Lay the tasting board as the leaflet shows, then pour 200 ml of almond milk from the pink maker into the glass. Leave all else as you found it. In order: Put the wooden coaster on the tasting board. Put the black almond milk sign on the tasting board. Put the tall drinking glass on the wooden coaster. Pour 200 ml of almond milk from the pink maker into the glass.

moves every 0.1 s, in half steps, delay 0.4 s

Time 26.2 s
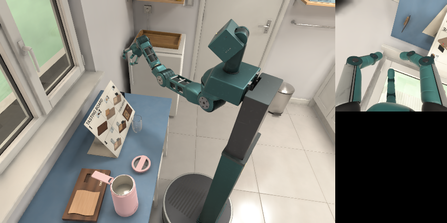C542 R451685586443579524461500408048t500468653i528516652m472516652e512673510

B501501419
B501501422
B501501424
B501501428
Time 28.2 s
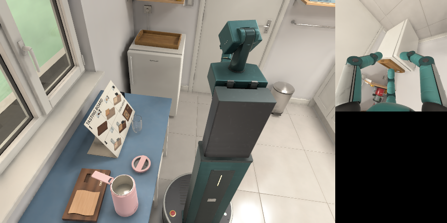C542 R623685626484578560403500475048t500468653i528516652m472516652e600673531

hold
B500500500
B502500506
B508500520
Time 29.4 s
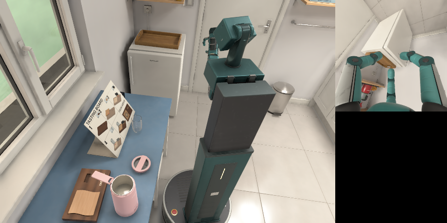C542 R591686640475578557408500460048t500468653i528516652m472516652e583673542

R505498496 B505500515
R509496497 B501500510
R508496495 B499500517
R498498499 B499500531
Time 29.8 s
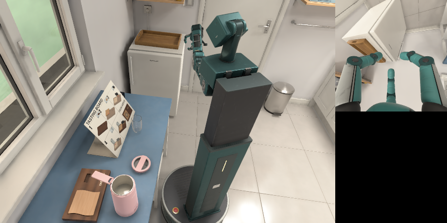C542 R553686650466579552416500445048t500468653i528516652m472516652e564673552

B500500543
R490502501 B500500553
B500500560
B500500567
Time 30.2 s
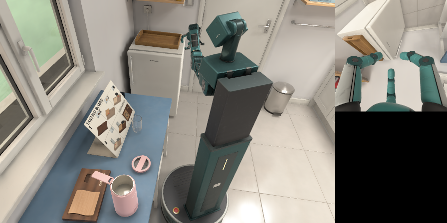C542 R549685650464578551418500443048t500468653i528516652m472516652e560673553

B500500573
R498498499 B499500577
B499500578
B499500578
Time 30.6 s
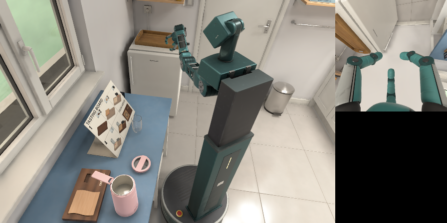C542 R514686642456579544429500430048t500468653i528516652m472516652e545673550

B500500577
B500500573
B499500567
B499500559
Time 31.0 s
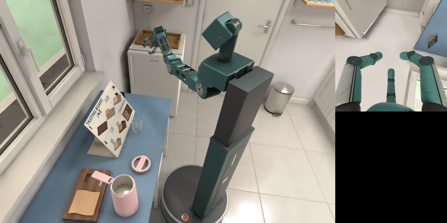C542 R472685623448579533447500415048t500468653i528516652m472516652e523673541

R503500499 B499500550
R503500502 B500500540
B500500528
R502500504 B500500516
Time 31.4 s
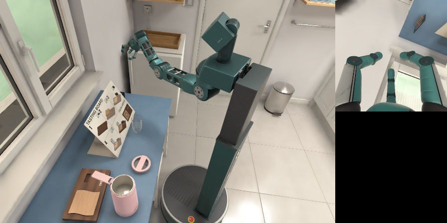C542 R438685598442579521466500406048t500468653i528516652m472516652e505673527

R504500505
hold
hold
hold
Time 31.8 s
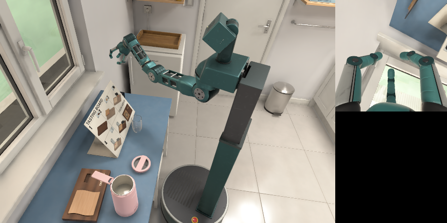C542 R423685582440579515476500403048t500468653i528516652m472516652e496673518

hold
hold
R500508500e500508500
R502522501e500524500
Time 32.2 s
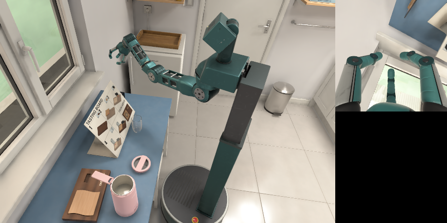C542 R423685582440578514477500403048t500468653i528516652m472516652e495673517

R500536500e500536500
R500540500e500540500
R498532499e500532500
R500516500
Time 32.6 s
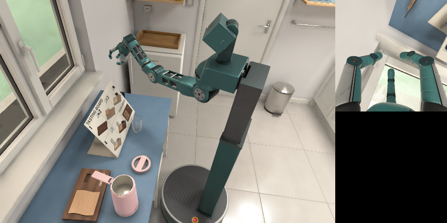C542 R423687582440578514477500403048t500468653i528516652m472516652e495673517

hold
hold
hold
hold
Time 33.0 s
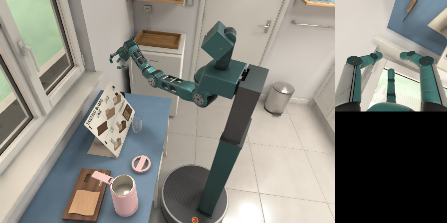C542 R423694582440579514477500403048t500468653i528516652m472516652e496681517

R498528499
R494560498
R492588497
R492604497
R495614497501498498500
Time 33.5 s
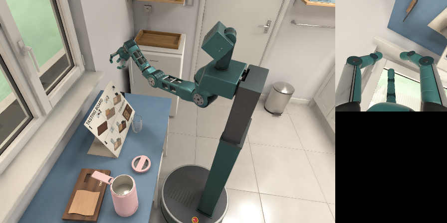C542 R423694582440578514477500403048t500468653i528516652m472516652e496681517

R496616495
R500614493
R500606493
R500586496499498502500
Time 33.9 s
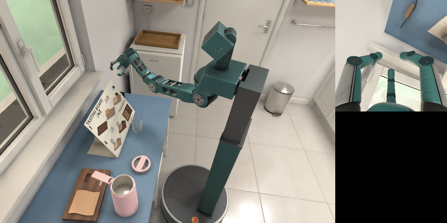C542 R421711581440579514477500403048t500468653i528516652m472516652e497691515

R499562497
R501532498
R500510500
hold
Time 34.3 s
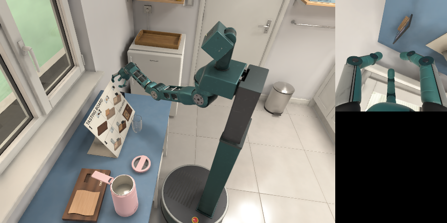C542 R421736580440579514478500402048t500468653i528516652m472516652e500702512

hold
hold
R503526499501502498500t500505500i496498500m504498500
R504554500
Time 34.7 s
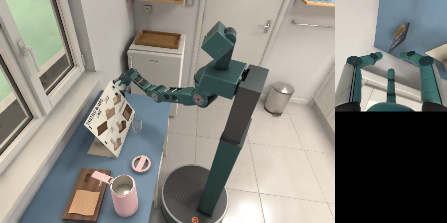C542 R421744580440579513479500402048t500468653i528516652m472516652e501705511

R503566499t500505500
R502556501
R502532501t500506498i493496498m507496498
Rt500501500i499500500m501500500
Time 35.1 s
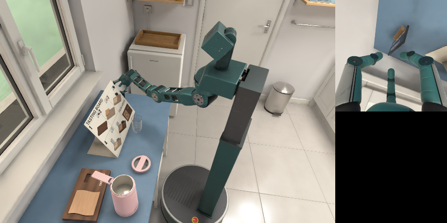C542 R421748580440579514478500402044t500470653i527515652m474515652e501705511

R500500500t500506498i493496498m506496498
R500500500t500498501i502501501m498501501
hold
Rt500500501i501500501m499500501
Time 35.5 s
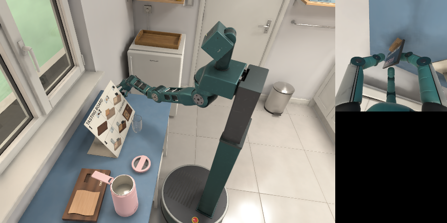C542 R422757580440579514478500402033t500476652i522513651m479512651e501705511

Rt500504501i497498501m503498501
Rt500505500
Rt500505500i496498500m504498500
Rt500506500i495497500m505497500
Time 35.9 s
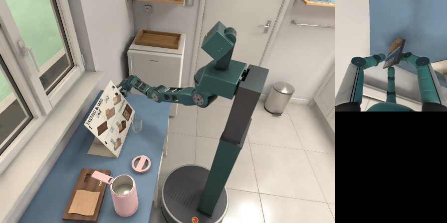C542 R422757580440579514478500402033t500475652i522513652m478512652e501705511

Rt500505500
Rt500505500i496498500m504498500
Rt500505500i495497500m505497500
Rt500505500
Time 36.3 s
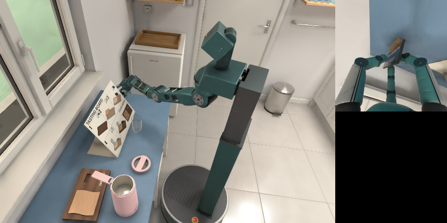C542 R422757580440579514478500402024t500481653i518510652m482510652e501705511

Rt500503500i495497500m505497500
Rt500504498i496497497m504497497
Rt500509495i489494493m511494493
Rt500513492i486492490m514492490
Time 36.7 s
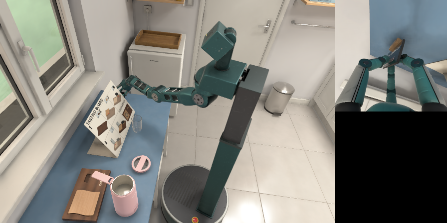C542 R422757580440579514478500402012t500487653i513508653m487507653e501705511

Ri487492491m513492491
Rt500515492i487492491m513492491
Rt500515492
hold
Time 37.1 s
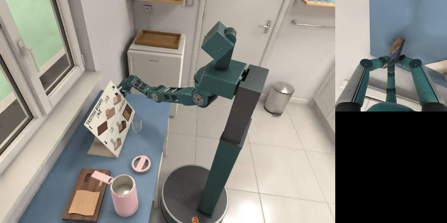C542 R422757580440579514478500402005t500488653i509505651m491505651e501705511

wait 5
R500496500
R500476500
R501450498
R498426496502498501500
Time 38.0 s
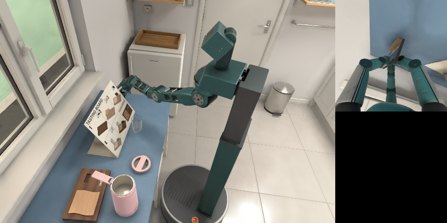C542 R422757580440579514478500402002t500488652i507504649m493504649e501705511

R494410491503496499500
R489400484505492496500
R483394475506486494500
R477396466509482494500
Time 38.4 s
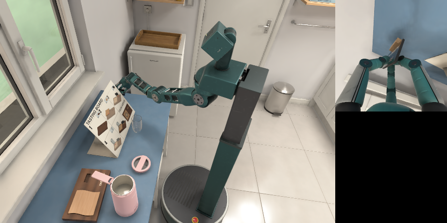C542 R422752580440579514478500403002t500488652i507504649m493504649e501706511

R473398461510482495500
R468404453512480493500
R465408447513478491500
R461414439513476491500
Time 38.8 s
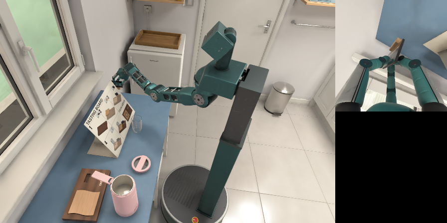C542 R419728576441580513485505401002t500488652i507504649m493504649e499703510

R458420432513474491500
R456430424513474491500
R454438420514474493500
R454446416514472493500
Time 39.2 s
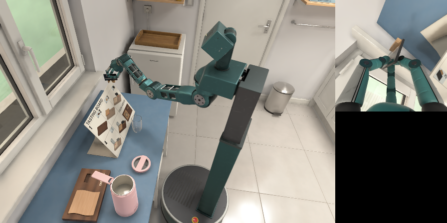C542 R412708565444582512501515401002t500488652i507504649m493504649e493696508

R455452411512472493500
R456460405512472493500
R456468403512472493500
R458476399509472494500
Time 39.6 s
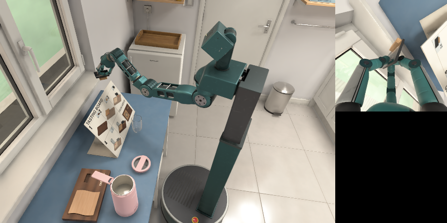C542 R402693549447584510521524405002t500488652i507504649m493504649e485687501

R459480398509472494500
R464488396509472494500
R465492395508472495500
R470498395507472497500
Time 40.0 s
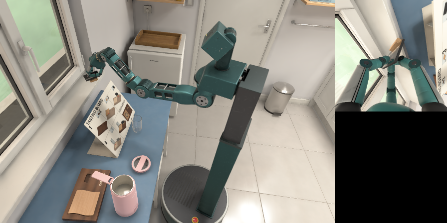C542 R393685528450586506542531415002t500488652i507504649m493504649e479682492

R474504393505472496500
R477512392505472496500
R478516393503472495500
R484522392502472497500
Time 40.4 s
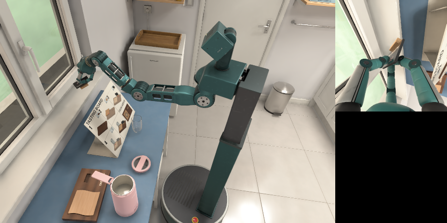C542 R385683505453588502560533427002t500488652i507504649m493504649e475678481

R488522393502474497500
R492528395500474496500
R494530394498474496500
R500538396498474496500
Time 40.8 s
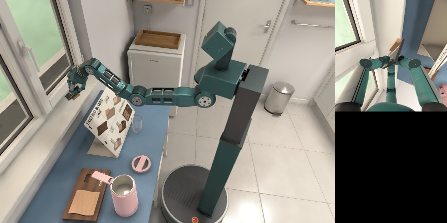C542 R381686482456590495575533443002t500488652i507504649m493504649e473678470

R504540398498476496500
R507544400496476495500
R512546403494476494500
R517552407493478493500
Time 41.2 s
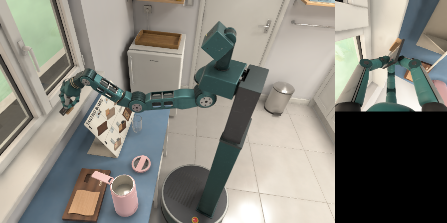C542 R379692458461591487586531458002t500488652i507504649m493504649e473680460

R521554409492478495500
R526560412490480494500
R531562415488480492500
R536566421485482490500
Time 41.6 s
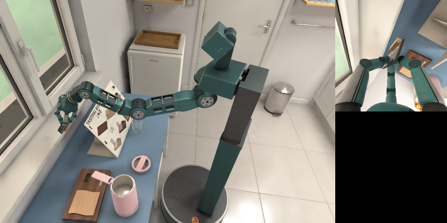C542 R382702436468592478593526474002t500488652i507504649m493504649e474685452

R539570428483482489500
R544574435480484490500
R550580444477488488500
R554586461474492485500
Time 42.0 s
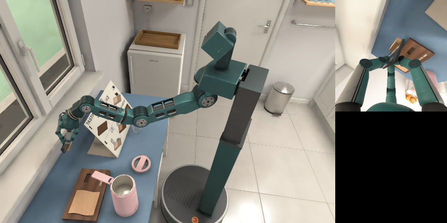C542 R388716417477592467597520486002t500488652i507504649m493504649e477692445

R553586477472494484500
R541576495477498488500
R525562506482500491500
R510534506
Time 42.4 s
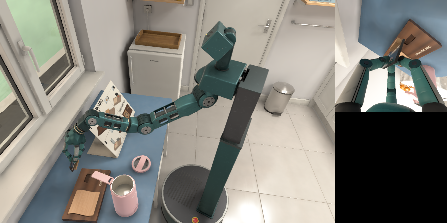C542 R398732403489587452599510494002t500488652i507504649m493504649e482704444

R505512503
R502500501500502500500
hold
hold
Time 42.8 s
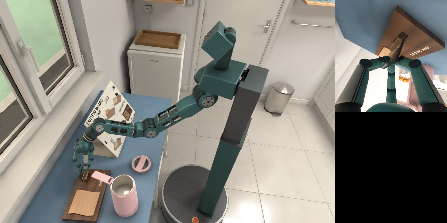C542 R406747402497579439600500495002t500488652i507504649m493504649e489716447

R500502500501502503500
R503504499
R506506499500504504500
R506506499501504506500
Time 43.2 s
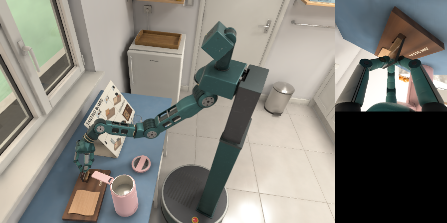C542 R407748402496579438600500494002t500488652i507504649m493504649e490717448

R506508499501504506500
R506510499500504504500
R504514498
R501518498501500503500
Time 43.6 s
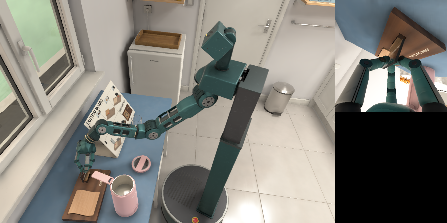C542 R407749402493579439600503492002t500488652i507504649m493504649e492719448

R500518500
R500516500
R502510501
hold
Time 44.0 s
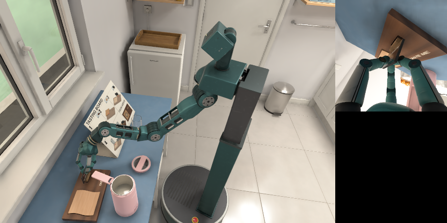C542 R408751402489579439599506490002t500488652i507504649m493504649e494722448

hold
R500502500
Rt500512494i491495494m510494494
Rt500504498i497498498m503498498
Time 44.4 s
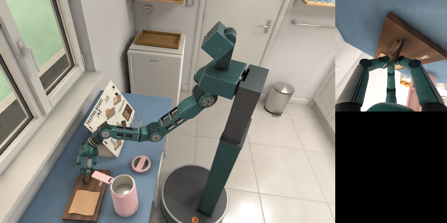C542 R408754402489579439599507490002t500488652i507504649m493504649e495723448

Rt500499500i501500500m499500500
Rt500499500i501501500m499501500
Rt500499500i502501500m498501500
Rt500498499i502501500m498501500
Rt500494500i506504501m494504501
Rt500487499i513507502m487507502
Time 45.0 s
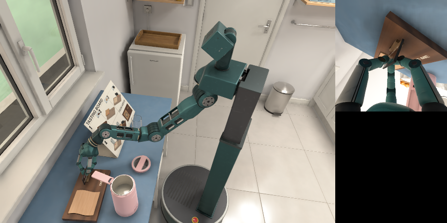C542 R408754402489579439599507490005t500485653i508504649m492504650e495723448

Rt500490500i512507502
Ri509505502m491505502
Rt500499500
hold
hold
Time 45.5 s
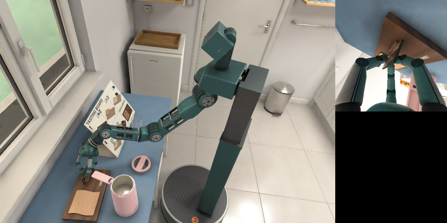C542 R408754402489579439599507490013t500481653i511506650m489507650e495723448

hold
R500468500t500495500i506503500m494503500
R499440497498504496500t500489500i511506500m489506500
R499434490483518482500t500484500i515508500m485508500
R499446480465532466500t500482500i516509500m484509500
